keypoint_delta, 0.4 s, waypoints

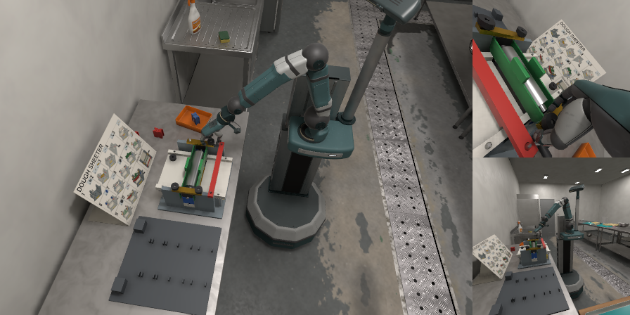R -93 1113 905, -1 100 2, -98 -1 -18, 27, tips 18 19 124, 15 77 125, 6 44 74. Base. Camera 1305, 2 80 59, 100 -2 0

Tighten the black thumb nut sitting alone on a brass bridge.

R476501495507499501498500499t498498500i500500500m500500500 B500500499
